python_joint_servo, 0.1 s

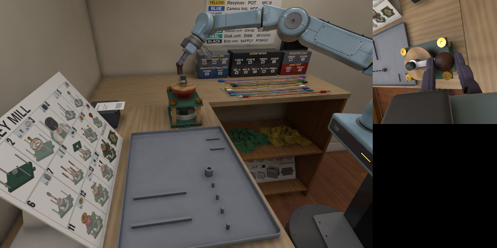R joints 29 65 25 36 -7 68 -55, 817 -204 219, 55 35 -76, 24 -94 -26, 30. Torso joints 582. Camera 710 713 451, 8 -86 -50, -100 -9 0
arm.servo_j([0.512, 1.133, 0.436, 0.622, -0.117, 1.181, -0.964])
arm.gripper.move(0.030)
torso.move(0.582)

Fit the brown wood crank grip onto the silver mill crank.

arm.gripper.move(0.027)
